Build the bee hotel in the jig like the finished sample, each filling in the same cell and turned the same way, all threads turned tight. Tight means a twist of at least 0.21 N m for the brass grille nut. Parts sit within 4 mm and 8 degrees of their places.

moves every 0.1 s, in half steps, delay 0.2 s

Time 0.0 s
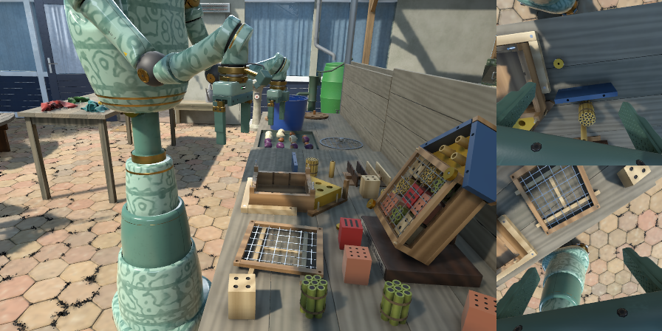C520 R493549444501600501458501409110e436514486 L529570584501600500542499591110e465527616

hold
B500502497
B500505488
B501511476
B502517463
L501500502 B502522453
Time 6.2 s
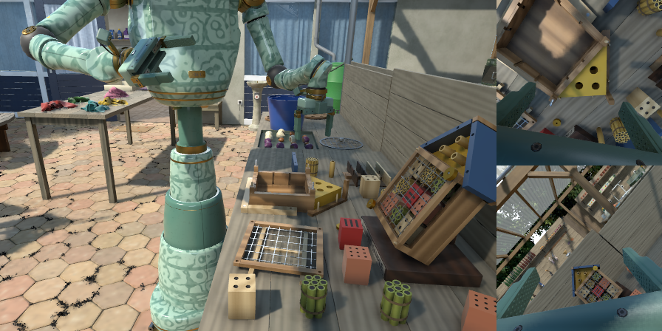C520 R465508434590505457464564432110e354497495 L556570524501600500592499540110e529527591

R456556513542506546500e473454489
R446556524540506546500e474458493
R440552532537506545500
R433546540535506546500
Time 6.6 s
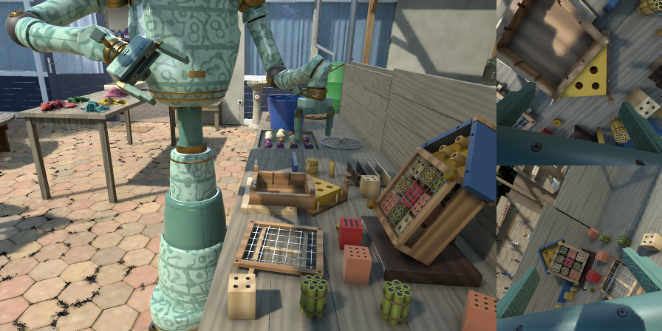C520 R457518436581542459442566452110e348487493 L556570524501600500592499540110e529527591

R429540545534506545500
R424534548531504544500
R422526549528504542500
R420520550526502540500
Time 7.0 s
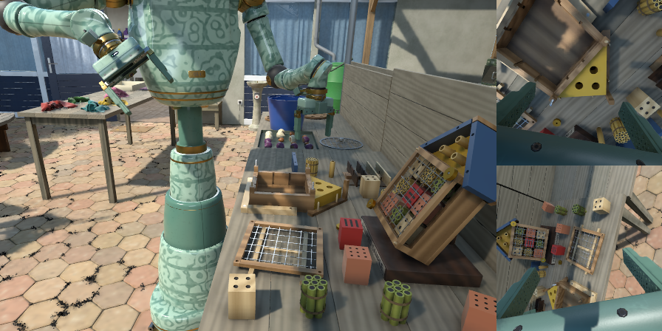C520 R442528445560574471420553471110e343479493 L556570524501600500592499540110e529527591

R422514549524502539500
R424508545520502537500
R428502543518500534500
R431498541516498532500
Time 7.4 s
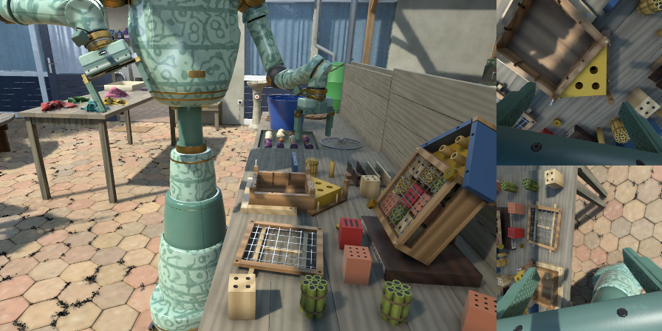C520 R423531457533593485407530480110e339473494 L556570524501600500592499540110e529527591

R438496536514498529500
R443496533512498526500
R451494528510498522500
R458492523508498519500
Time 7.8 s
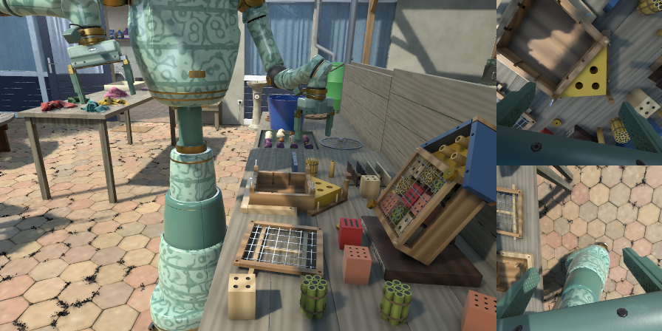C520 R411530464516599494403514481110e336468496 L556570524501600500592499540110e529527591

R464492519507498517500
R469494515506498513500
R476494511504500509500
R484496508503500508500
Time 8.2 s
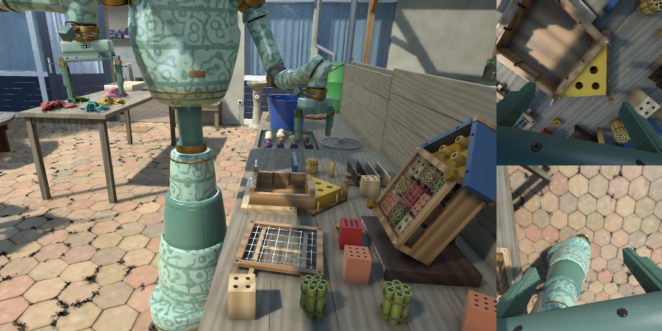C520 R403529468504600499402503480110e334466497 L556570524501600500592499540110e529527591

R492498506
hold
hold
hold
